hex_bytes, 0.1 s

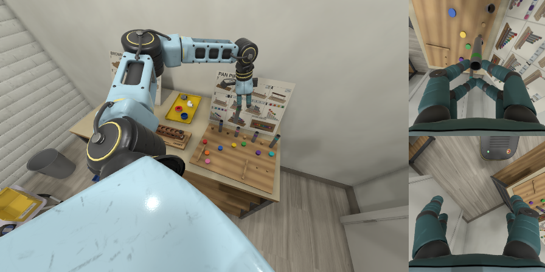R 407 253 -92, 0 100 0, -61 0 79, 112, tips 19 -66 131, 19 66 131, -19 66 131, -19 -66 131. L 176 403 480, 21 98 -3, 16 -1 99, 13, tips 19 13 130, 19 -17 131, -19 -6 127, -19 4 127. Base. Head 52 53. Camera 659, 0 80 61, 100 0 0

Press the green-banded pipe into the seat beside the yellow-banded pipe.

8018077FE8008008000008008008008008008008008008008008008009697E57898117FC827FFF800800800800800800800800800800800800800800800800800
